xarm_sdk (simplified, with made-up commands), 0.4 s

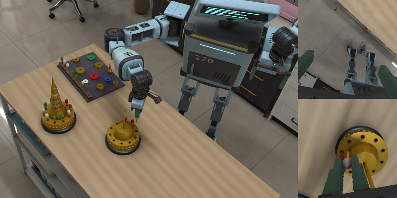R 534 -242 179, 0 0 -100, 99 14 0, 15. L 364 235 427, 0 0 -100, 0 -100 0, 110. Base. Camera 1525 57 1356, -67 -17 -72, -34 94 9
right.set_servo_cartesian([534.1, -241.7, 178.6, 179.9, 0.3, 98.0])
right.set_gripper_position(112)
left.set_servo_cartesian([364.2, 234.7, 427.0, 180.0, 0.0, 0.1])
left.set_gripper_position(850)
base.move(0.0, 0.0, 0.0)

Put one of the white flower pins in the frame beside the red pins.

right.set_servo_cartesian([541.1, -239.0, 131.0, 179.8, -0.2, 98.3])
right.set_gripper_position(0)
left.set_servo_cartesian([363.8, 233.5, 427.3, 180.0, 0.0, 0.1])
